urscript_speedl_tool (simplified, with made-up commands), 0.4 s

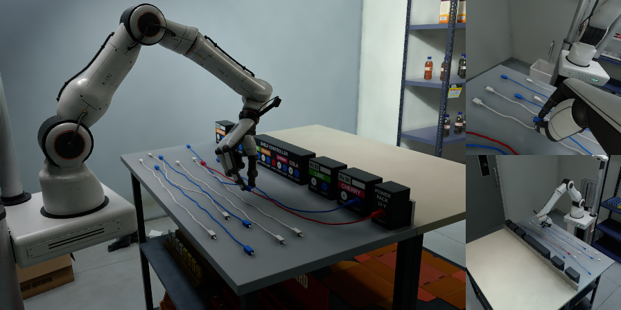R 24 420 1145, 23 93 -29, -86 6 -51, 0, tips 21 51 177, 23 80 179, 9 63 91, -14 59 82, -31 59 74. Base. Camera 492, -1 28 96, 100 4 0

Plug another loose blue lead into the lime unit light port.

speedl(in_tool([0.060, -0.065, -0.034, 0.25, -0.03, -0.63]), a=5)
rq_move(255)
set_thumb([0.001, 0.012, -0.005])
set_index([0.002, -0.010, -0.003])
set_middle([0.000, 0.002, -0.003])
set_ring([0.000, 0.003, -0.003])
set_little([-0.001, 0.002, -0.002])
set_base([0.000, 0.000, 0.000])
